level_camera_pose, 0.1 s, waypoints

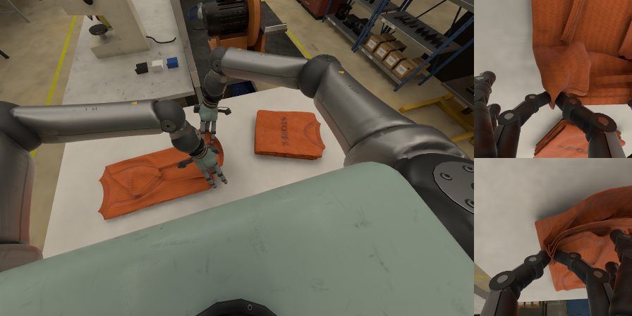R -154 592 444, -35 93 -10, 29 0 -96, 1, tips 0 -11 145, 23 77 145, 0 8 147, -23 77 145. L -90 592 256, 21 98 7, -29 -1 96, 1, tips 0 11 145, 23 -78 145, 0 -8 147, -23 -77 145. Base. Camera 739, 0 90 44, 100 0 0
R462648361465593490529500404001t500500500i500500500m500500500r500500500 L478648314521598507471499596001t500500500i500500500m500500500r500500500 B500500500

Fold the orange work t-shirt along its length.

R454640359465593490529500404000t500509496i500501500m500488495r500501500 L470640313518598506471499596000t500484492m500526486r500499500
